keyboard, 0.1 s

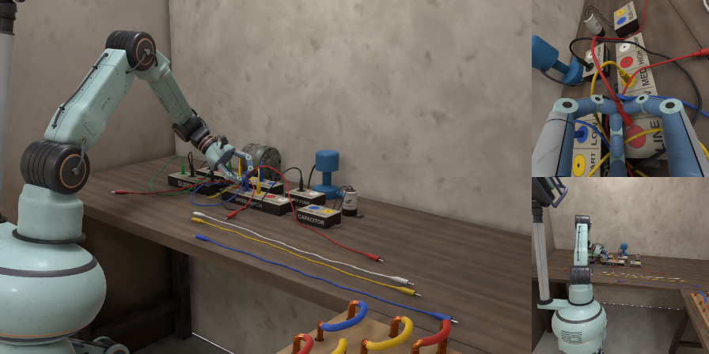R -61 498 1779, 72 59 -35, -68 71 -19, 8, tips 0 -14 132, 11 6 134, -9 -2 132. Base. Camera 560, 0 26 96, 100 1 0

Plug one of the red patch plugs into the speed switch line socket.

> a1 x8
